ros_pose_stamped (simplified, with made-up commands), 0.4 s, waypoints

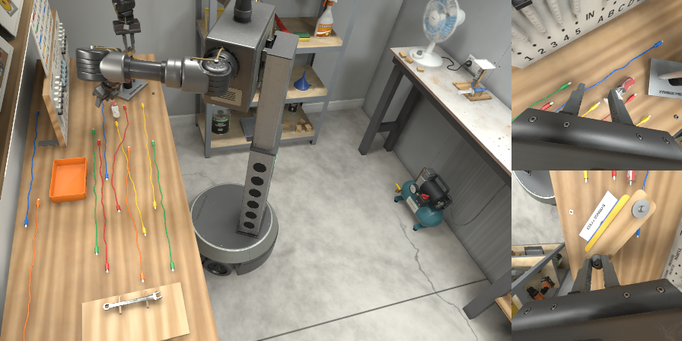R 616 -199 1065, 0 0 -100, 77 64 0, 20. L 600 118 973, 45 -12 -88, -26 -97 0, 43. Base. Camera -222 1304 2050, 7 -68 -73, -97 -22 12
right_pose: {position: {x: 0.6156, y: -0.1992, z: 1.0650}, orientation: {x: 0.424, y: 0.906, z: -0.001, w: 0.000}}
right_gripper: {position: 0.0199}
left_pose: {position: {x: 0.6002, y: 0.1178, z: 0.9734}, orientation: {x: 0.962, y: -0.125, z: 0.239, w: 0.033}}
left_gripper: {position: 0.0432}
base: {forward: 0.0000, left: 0.0000, turn_left: 0.000}

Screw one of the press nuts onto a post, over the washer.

right_pose: {position: {x: 0.6155, y: -0.1993, z: 1.0653}, orientation: {x: -0.058, y: 0.998, z: -0.003, w: 0.003}}
left_pose: {position: {x: 0.6000, y: 0.1180, z: 0.9733}, orientation: {x: 0.962, y: -0.125, z: 0.239, w: 0.033}}
base: {forward: 0.0001, left: 0.0000, turn_left: 0.000}
